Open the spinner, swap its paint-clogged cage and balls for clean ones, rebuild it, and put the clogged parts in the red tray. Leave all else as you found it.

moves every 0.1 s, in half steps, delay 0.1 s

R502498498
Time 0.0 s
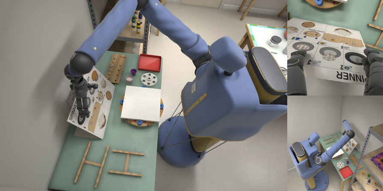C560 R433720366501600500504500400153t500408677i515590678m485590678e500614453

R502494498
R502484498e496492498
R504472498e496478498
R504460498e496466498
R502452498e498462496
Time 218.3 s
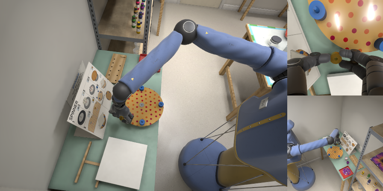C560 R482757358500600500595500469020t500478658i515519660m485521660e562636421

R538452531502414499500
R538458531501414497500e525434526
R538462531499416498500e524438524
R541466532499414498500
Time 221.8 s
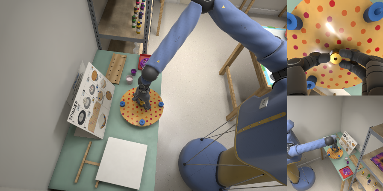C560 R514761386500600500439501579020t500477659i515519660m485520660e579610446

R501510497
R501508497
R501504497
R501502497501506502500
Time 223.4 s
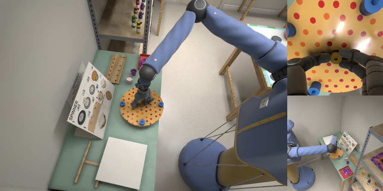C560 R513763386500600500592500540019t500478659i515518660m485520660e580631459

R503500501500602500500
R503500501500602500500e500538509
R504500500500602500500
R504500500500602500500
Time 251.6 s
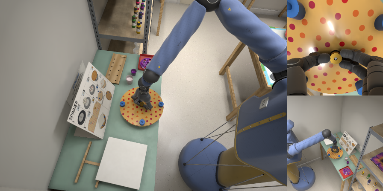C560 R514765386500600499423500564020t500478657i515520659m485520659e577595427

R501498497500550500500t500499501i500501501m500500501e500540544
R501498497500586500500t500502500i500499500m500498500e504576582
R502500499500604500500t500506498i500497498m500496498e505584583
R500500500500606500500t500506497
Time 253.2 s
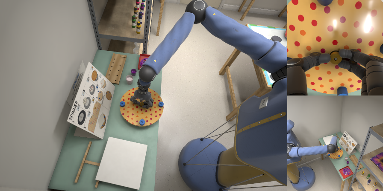C560 R513765386500600500596500471017t500478658i515518659m485518660e580632458

R504498498500600500500
R504498498500600500500
R504498498501594502500e501536508
R504500498501560502500
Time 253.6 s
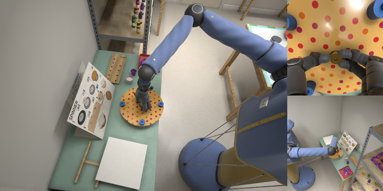C560 R514765387500600500545500411017t500479658i515518659m485518660e581641462

R503498497500524500500
hold
hold
R503498497500536500500t500509496i500494498m500493497
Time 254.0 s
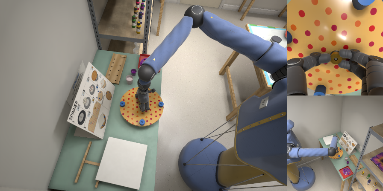C560 R514765387500600500534500406017t500479658i515518659m485519660e581642462

R504498498501576502500t500515492i500489495m500488494e503522507
R504498498501594502500t500520489i500485493m500484492
R505498496500590500500t500519488i500484492
R503498497500558500500t500519488i500484492m500483491
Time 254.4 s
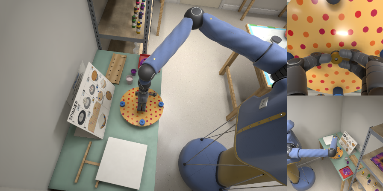C560 R514765387500600500484500401015t500480657i515518659m485519659e582645464

R503498497t500519489m500483492
Rt500518489i500485493
hold
R502498495500506500500
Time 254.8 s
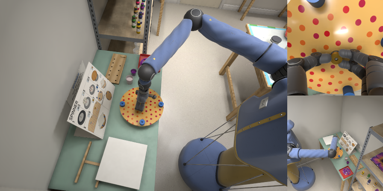C560 R514765387500600500467500406015t500481657i515518659m485519659e582648464

R502498495500540500500e500508500
R502498495500574500500t500517490m500484493
R502498495500590500500e497502497
R503498497500590500500e498492495
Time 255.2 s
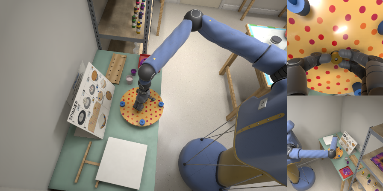C560 R514765387500600500437500422015t500480658i515517659m485519660e583650465

R503498497500560500500
R501498497500526500500i500487494m500485493
Rt500517490
hold
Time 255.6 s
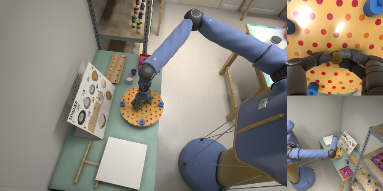C560 R515765386500600500415500448016t500480658i515517659m485520660e583649465

R499500498500508500500
R501500497500538500500
R501500497500574500500e501520502
R499500498502594499500e495498494
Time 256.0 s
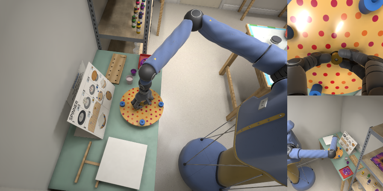C560 R515765386499600499408499462015t500480658i515515659m485521660e583650465

R499498503501596497500t500516491i500493496m500483493e495496494
R501498506499568498500m500481492
R501500506
Rt500515491i500497497
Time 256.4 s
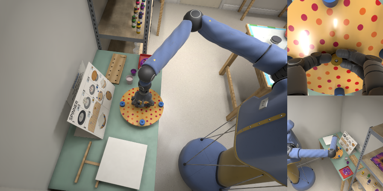C560 R514765385500600500401500514014t500481658i515511658m485523660e582649464

hold
Rt500513493i500498498m500483493
Rt500506497i500498499m500493498
Rt500499500i500499500m500500501
Rt500498500i500501500m500502500
Rt500498500i500503500m500503500
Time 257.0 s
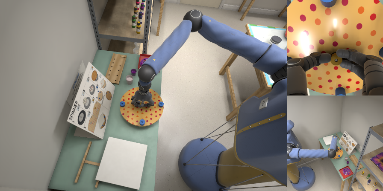C560 R514764385500600500401500515017t500478658i515512659m485523660e582650464

Rt500497500i500504500m500505500
R502500505500502500500t500495500i500513500m500507500
Rt500494501i500514501m500504500
R503498503t500497500i500514501m500499500
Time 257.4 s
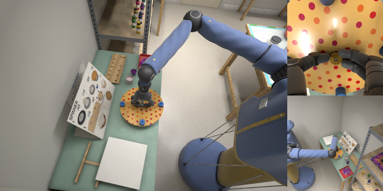C560 R514765386500600500401500516027t500474658i515520658m485528660e582650464

Ri500508501
R503496497t500501500i500500501
R500476496i500497501e500460496
R500452496e501416488
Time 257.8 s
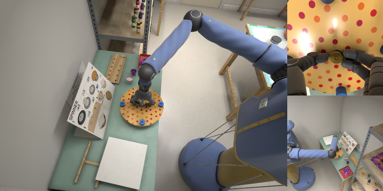C560 R515765386500600500401500516033t500472658i515529660m485526660e582650465

R498436496i500498500e501406484
R501438497e504432489
R501460497i500499500e506464499
R502484499e503494501
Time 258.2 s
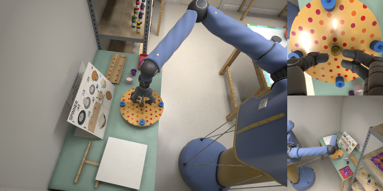C560 R514753386500600500401500516031t500473659i515526660m485526660e583633462

Re501502502
hold
hold
Rt500495505i500505505m500505505
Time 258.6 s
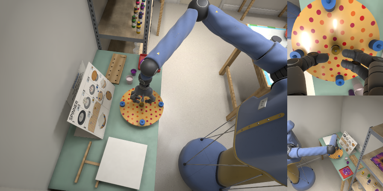C560 R514752386500600500401500516031t500473659i515526660m485526660e583631462

Rt500480515i500523516m500522516
Rt500456520i500546519m500546519
Rt500447514i500552513m500551513
Rt500458505i500543503m500543503
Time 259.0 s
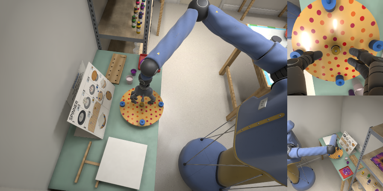C560 R514752386500600500401500516109t500434679i515566680m485566680e583631462

Rt500475497
Rt500488497i500511498m500511498
hold
Rt500501500i500498500m500498500
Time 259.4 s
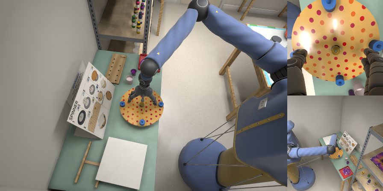C560 R514752386500600500401500516153t500409677i515590678m485589678e583631462

R500492489501486502500t500513500i500489500m500489500
R498488481501468506500i500488500m500488500
R497484475500458509500t500511499i500490499m500489499
R499484474500454509500t500507499i500490499m500490499
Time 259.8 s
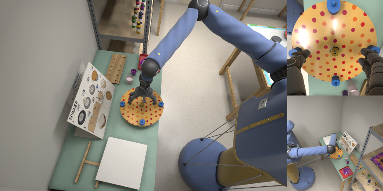C560 R514751384497600500400497501136t500420677i515579679m485579679e583630461

R497484475500454509500t500506500i500489500m500489500e503480497
R497486475500454511500t500505500i500488500m500488500
R498486472502454510500t500506500i500488500m500488500
R498490472502454510500t500507500i500488500m500488500
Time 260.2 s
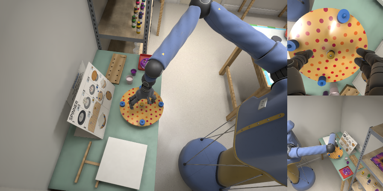C560 R513748379491600498406490468116t500427677i515566678m485566678e584626461

R498492472502454510500t500508500i500488500m500488500
R499494474502454510500t500508500i500488500m500488500
R500494471502454510500t500509500i500488500m500488500e500488496
R502496471503454512500t500509500i500488500m500488500
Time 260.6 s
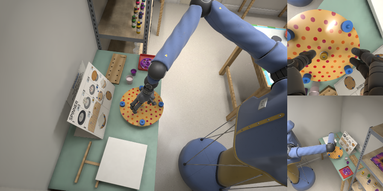C560 R512747374485599496423485438093t500437677i515552678m485552678e584623460

R502496471505454511500t500510500i500488500m500488500
R502498471505454511500t500509500i500488500m500488500
R502498471506454513500t500510500i500488500m500489500
R502498471506454513500t500512500i500495500m500495500e500492496
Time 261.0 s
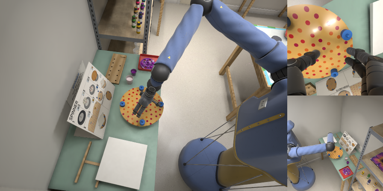C560 R512747368479597493449483416068t500448677i515539678m485538678e584621458

R504498470506454513500t500512500i500495500m500495500e499490494
R505498467506456513500t500512500e498496496
R505498467506456513500t500501500m500498500e498498496
R504500470508456514500t500510498i500490498m500490498
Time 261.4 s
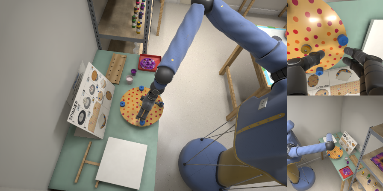C560 R513747362473596489481484403049t500461677i515533678m485532678e583618457

R506500469508456514500t500505500i500499500m500499500
R506500469508456514500t500510498i500494499m500494499
R506500469509454516500t500501501i500504501m500504501e498496496
R507500468509454516500e498496495
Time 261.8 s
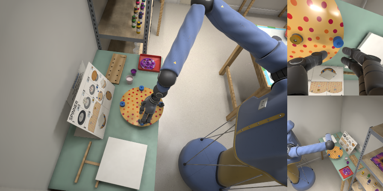C560 R513748356468593485515490402037t500468676i515528677m485527677e583617455

R509500467509456516500e498496495
R509500467512458517500
R509500467512458517500
R509502467512458517500m500501500
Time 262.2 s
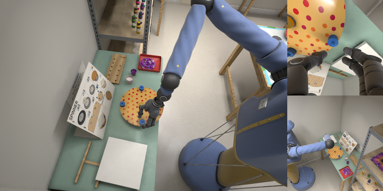C560 R515748349462591481546501411042t500467677i515531678m485531678e582615453

R510504469511458519500
R510504469511458519500e498500495
R513502470513458518500e496498491
R512502468515458519500e493502490
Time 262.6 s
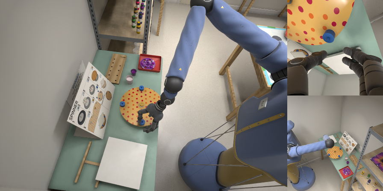C560 R516749343457587476570515430042t500467677i515531678m485531678e581615451

R514506467515460519500e492502488
R514506467514460520500
R515504469515460519500
R515506471516460521500
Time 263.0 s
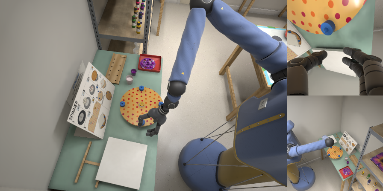C560 R519750337452583472584533456042t500467677i515531678m485532678e579614447

R515506471516460521500
R515508471516462521500e491508491
R517510470517462523500e489506485
R517512470517462523500
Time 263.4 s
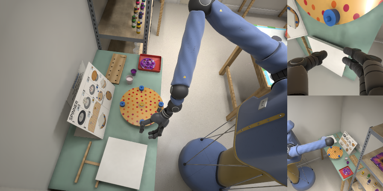C560 R522752331448579468586550485042t500467677i515531678m485532678e577614445

R518514472520464524500
R519518474520464524500e488534499
R518522472520464524500e490562518
R518524476520466524500e490564518
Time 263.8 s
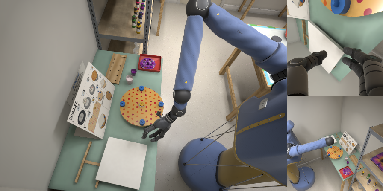C560 R526756324444574464574565519042t500467677i515531678m485532678e574621442

R518522476519468522500e492560517
R517518479515474519500e497562523
R509512487509484511500e503552525
R504504494
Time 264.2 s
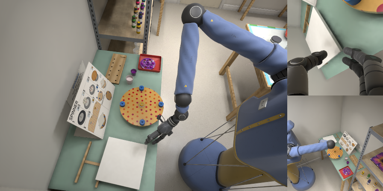C560 R528760321441571461560570538042t500467677i515531678m485532678e573630444

hold
hold
hold
hold
R495518494
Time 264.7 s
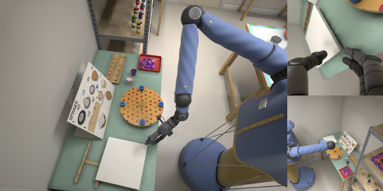C560 R528761321441571461559570539042t500467677i515531678m485532678e573632445

R486538489
R482546484501498502500
R479538483
R481526482
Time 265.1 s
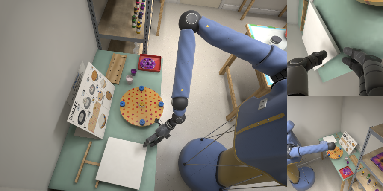C560 R525768319441571461559571540042t500467677i515531678m485532678e571639444

R482518484e492516486
R482508484
R481506487t500501500i500499500m500501500
R483506488i500500501
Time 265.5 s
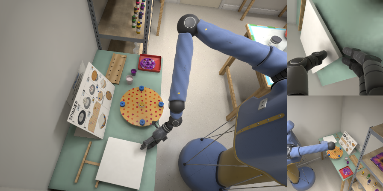C560 R521771316442571461559570540041t500467677i515530678m485530678e569642441

R489506490t500503500i500499501m500499501
R492506493t500505499i500498500m500498500
R496506495t500510497i500494498m500495499
R498506496t500516495i500490496m500490497
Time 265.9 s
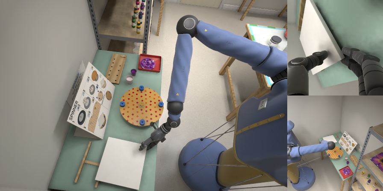C560 R520771315442572461559570540034t500470676i515527678m485526677e568642439

R501506497t500516494i500489496m500489497
Rt500522491i500483494m500484495
Rt500526488i500480493m500481493
Rt500529487i500478492m500478492
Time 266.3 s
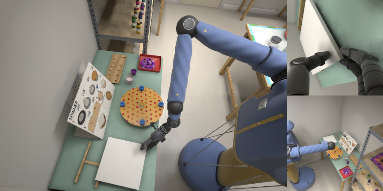C560 R520772315442571461559570540022t500477674i515521676m485521676e568643439

Rt500529487
hold
Rt500529487i500480493
R499496498498502501500i500480493m500480493
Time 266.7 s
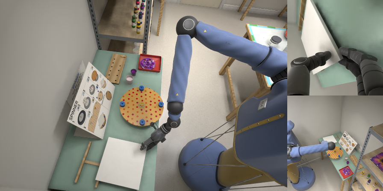C560 R520772315441571460558571540018t500479674i515519675m485519675e568644439

R502478499494502507500
R503458501491500513500
R504452500489498518500t500528487i500478492m500479492e527530558
R504456498487500519500e531566567
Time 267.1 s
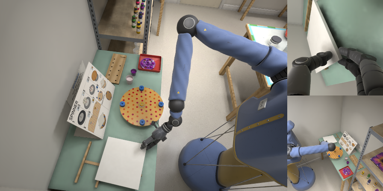C560 R519767315437565457554576536013t500482674i515517676m485517675e570645443

R503460497486500522500e532568565
R500460496486500522500t500528485i500480492m500480492e525558550
R498460495486500522500e525554539
R498462495486500522500t500530484i500482493m500482494e531576545
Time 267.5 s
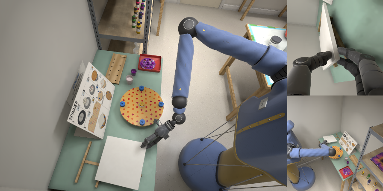C560 R519757314427549451540587527010t500481675i515514675m485513674e577658456

R496460495484500523500e537596547
R493460494484500523500t500531483i500484495m500485495e534592537
R494464492485498525500e524580520
R492460493485500524500t500533482i500487496m500487496e514558507
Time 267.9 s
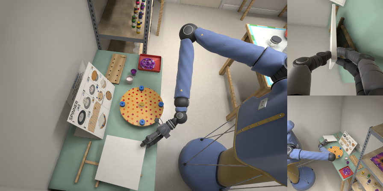C560 R518750313422535448529594519008t500480676i515511673m485511673e581671462

R498460495490500516500e510530507
R503454497t500534481i500489498m500489498e507500510
R504448498e506480513
R504448500e503470512
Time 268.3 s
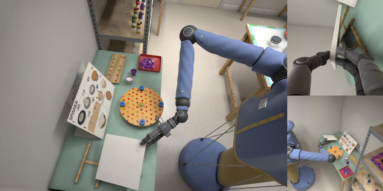C560 R517741313420526446521597514008t500480676i515510673m485509672e583675464

R504454500497500503500e505472511
R502466499
R501480497t500535479i500490498m500491498
hold
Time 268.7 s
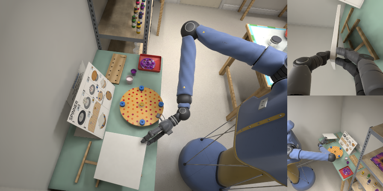C560 R518733314420525446521597514008t500480676i515510673m485510673e584668466

hold
hold
R508494527498498505500
R516490559496496506500i500491499m500491499
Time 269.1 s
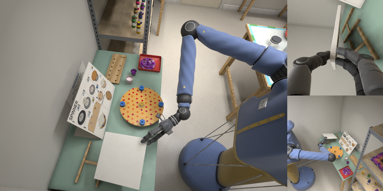C560 R518733314420525446520597514008t500480676i515510673m485510672e584667466

R524488590494494507500e574486585
R528488604494494507500e589482594
R528492610494492507500
R528498615494492507500t500536478m500491499
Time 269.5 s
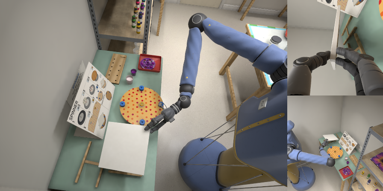C560 R523731333421521442517598512008t500480676i515510673m485510673e597665481

R528500615494492507500e612488587
R528502615494492507500
R527502613495492509500
R527510613494492507500e616494566
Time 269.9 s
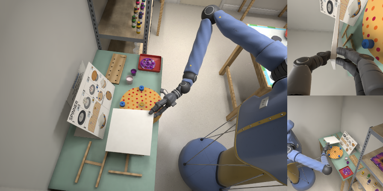C560 R529731358424516437513599510008t500481676i515511674m485511674e620661499

R527508613494492507500e608486554
R527508613494492507500
R527508613495494509500
R528518610494494507500e597504535
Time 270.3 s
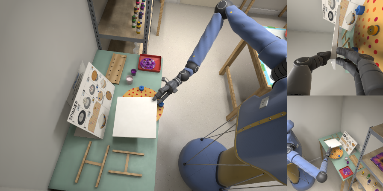C560 R534733382427511433508599507008t500481676i515511674m485511674e643658512

R526516611494492507500e605516533
R524516606496492506500e626548531
R526524600496494506500e630570524
R523524595495494509500e605564514
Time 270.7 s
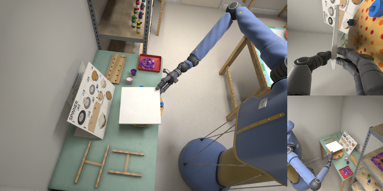C560 R540737405430507429504600505008t500481676i515512675m485512674e666663519

R516536565e557548505
R508538532e517534499
R501526506t500535477
hold
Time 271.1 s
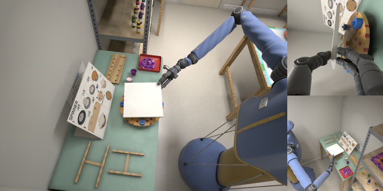C560 R543745417432504427502600504008t500481676i515512675m485512674e680672520

hold
hold
hold
hold
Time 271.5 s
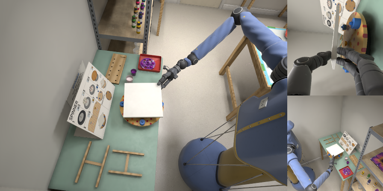C560 R543746417431504427502600504008t500482676i515512675m485512674e680673520

R500496496
R499496494
Rt500535477i500490498
hold
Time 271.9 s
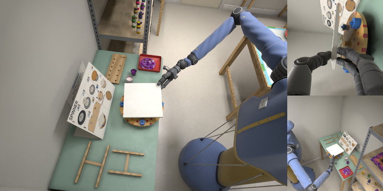C560 R543746417431504427502600504008t500482676i515512675m485512674e680673520

hold
R501490497501500497500
R503488497504502494500
R504498494505502496500
R505514496
